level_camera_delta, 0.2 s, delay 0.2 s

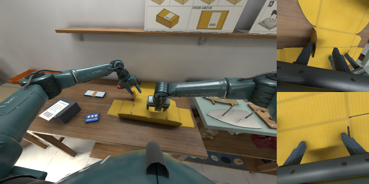R 110 459 358, 4 96 29, 99 0 -13, 90. L -16 408 453, 47 88 -2, 87 -47 -14, 51. Base. Head 8 42. Camera 476, 0 67 74, 100 0 0

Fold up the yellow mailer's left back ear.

R501519498498499501501 L524507498499500502483 B500500500
